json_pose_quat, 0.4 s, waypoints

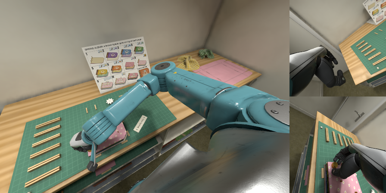R 386 55 56, 0 0 -100, 72 69 0, 22, tips 12 29 123, 25 65 125, 6 65 125. L 362 417 355, 0 0 -100, -100 0 0, 13, tips 17 -27 107, 17 -67 108, 6 -44 74. Base. Head -37 47. Camera 141 -48 519, 54 -41 -73, -60 -80 0
{"right": {"position": [0.386, 0.055, 0.056], "rotation": [0.001, 0.392, 0.920, 0.001], "gripper": 0.022, "thumb": [0.012, 0.029, 0.123], "index": [0.025, 0.065, 0.125], "middle": [0.006, 0.065, 0.125]}, "left": {"position": [0.362, 0.417, 0.355], "rotation": [0.001, 0.708, -0.707, 0.000], "gripper": 0.013, "thumb": [0.017, -0.027, 0.107], "index": [0.017, -0.067, 0.108], "middle": [0.006, -0.044, 0.074]}, "base": [0.000, 0.000, 0.000], "head": [-0.644, 0.821]}

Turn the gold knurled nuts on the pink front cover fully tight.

{"right": {"position": [0.385, 0.055, 0.061], "rotation": [0.001, 0.378, 0.926, 0.001], "gripper": 0.027, "thumb": [0.017, 0.024, 0.124], "index": [0.025, 0.066, 0.125], "middle": [0.006, 0.066, 0.125]}, "left": {"index": [0.018, -0.067, 0.108]}, "base": [0.000, 0.000, -0.001]}
